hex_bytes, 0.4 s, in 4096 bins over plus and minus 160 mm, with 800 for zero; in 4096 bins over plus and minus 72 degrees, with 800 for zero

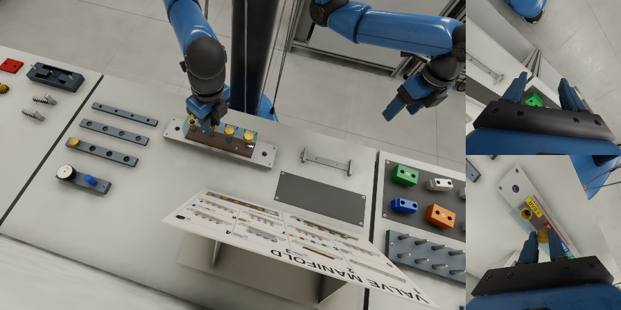R -39 587 377, 0 100 0, 68 0 73, 24. L 461 568 414, 0 100 0, 95 0 30, 64. Base. Camera 1534, 3 90 44, 100 -3 0

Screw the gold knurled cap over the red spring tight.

80680A8017FB7FDD3FFFF800800800800800800524800800800
